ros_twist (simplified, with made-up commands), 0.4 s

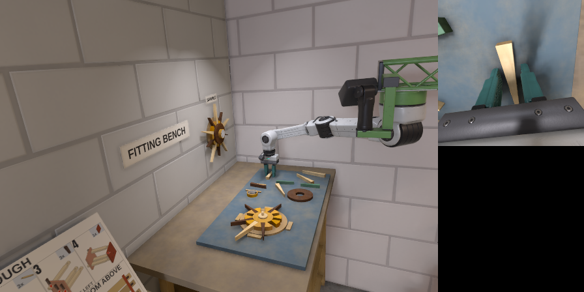R 921 -294 31, 0 0 -100, 100 -4 0, 33. Base. Camera 442 1172 679, 46 -84 -28, -89 -46 -9

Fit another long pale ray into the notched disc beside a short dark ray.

twist: {linear: {x: 0.000, y: 0.000, z: 0.000}, angular: {x: 0.00, y: 0.00, z: 0.00}}
gripper: {position: 0.000}
cmd_vel: {linear: {x: 0.000, y: 0.000}, angular: {z: 0.000}}
